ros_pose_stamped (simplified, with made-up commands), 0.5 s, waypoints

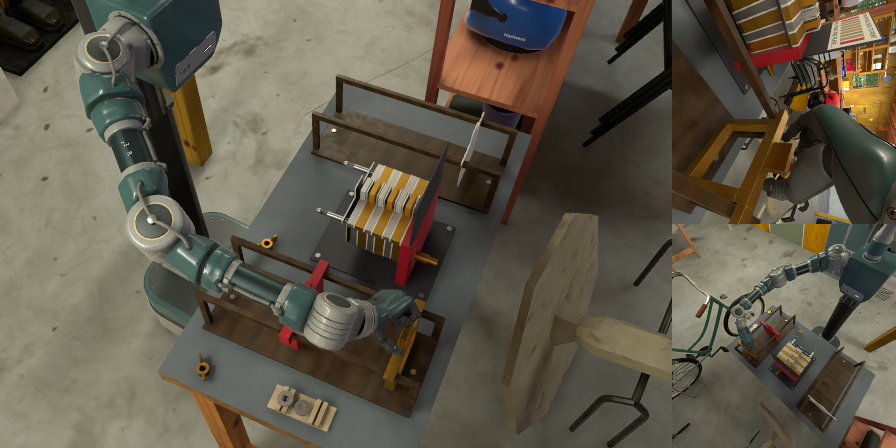R 736 -234 967, 57 7 -82, -11 99 1, 35, tips 15 12 125, 15 81 126, 7 43 74, -10 40 66, -22 39 59. Base. Camera 879 -735 2048, -28 49 -82, 86 50 0
pose: {position: {x: 0.7364, y: -0.2336, z: 0.9672}, orientation: {x: -0.051, y: 0.952, z: 0.023, w: 0.300}}
gripper: {position: 0.0346}
thumb: {thumb_x: 0.0153, thumb_y: 0.0124, thumb_z: 0.1247}
index: {index_x: 0.0149, index_y: 0.0808, index_z: 0.1258}
middle: {middle_x: 0.0067, middle_y: 0.0434, middle_z: 0.0740}
ring: {ring_x: -0.0095, ring_y: 0.0403, ring_z: 0.0658}
little: {little_x: -0.0215, little_y: 0.0393, little_z: 0.0592}
base: {forward: 0.0000, left: 0.0000, turn_left: 0.000}

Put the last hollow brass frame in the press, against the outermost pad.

pose: {position: {x: 0.7363, y: -0.2319, z: 0.9674}, orientation: {x: -0.051, y: 0.952, z: 0.023, w: 0.300}}
gripper: {position: 0.0210}
thumb: {thumb_x: 0.0153, thumb_y: 0.0234, thumb_z: 0.1247}
index: {index_x: 0.0149, index_y: 0.0698, index_z: 0.1258}
middle: {middle_x: 0.0067, middle_y: 0.0434, middle_z: 0.0735}
little: {little_x: -0.0212, little_y: 0.0394, little_z: 0.0585}
base: {forward: 0.0001, left: 0.0001, turn_left: 0.000}
